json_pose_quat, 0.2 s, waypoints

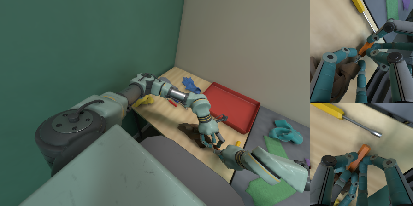R 396 -123 39, 31 15 -94, -93 23 -27, 10, tips 0 -16 145, 5 10 143, -7 9 143. L 416 -73 52, -12 -66 -74, -14 -73 67, 22, tips 0 19 146, 17 -10 147, -16 -9 147. Base. Camera 85 48 598, 49 41 -77, 64 -77 0
{"right": {"position": [0.396, -0.123, 0.039], "rotation": [0.170, -0.620, 0.765, -0.040], "gripper": 0.010, "thumb": [0.000, -0.016, 0.145], "index": [0.005, 0.010, 0.143], "middle": [-0.007, 0.009, 0.143]}, "left": {"position": [0.416, -0.073, 0.052], "rotation": [0.356, 0.930, -0.088, -0.033], "gripper": 0.022, "thumb": [0.000, 0.019, 0.146], "index": [0.017, -0.010, 0.147], "middle": [-0.016, -0.009, 0.147]}, "base": [0.000, 0.000, 0.000]}

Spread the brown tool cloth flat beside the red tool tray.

{"right": {"rotation": [0.169, -0.620, 0.765, -0.040], "gripper": 0.000, "thumb": [0.000, -0.002, 0.138], "index": [-0.006, -0.003, 0.134], "middle": [0.004, -0.002, 0.135]}, "left": {"position": [0.417, -0.068, 0.051], "gripper": 0.013, "thumb": [0.000, 0.014, 0.144], "index": [0.010, -0.006, 0.144], "middle": [-0.009, -0.005, 0.144]}}
